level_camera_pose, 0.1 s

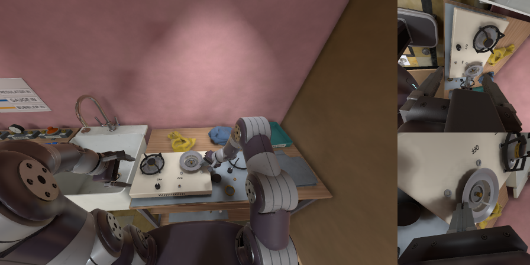R 25 703 457, -57 79 23, -73 -62 29, 4. L -286 492 280, 30 90 31, -8 -30 95, 94. Base. Camera 823, 0 69 72, 100 0 0
R506676364443579523427438529004 L428623320530590531492470595094 B500500500

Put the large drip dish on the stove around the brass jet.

R506676364444579523426439529005
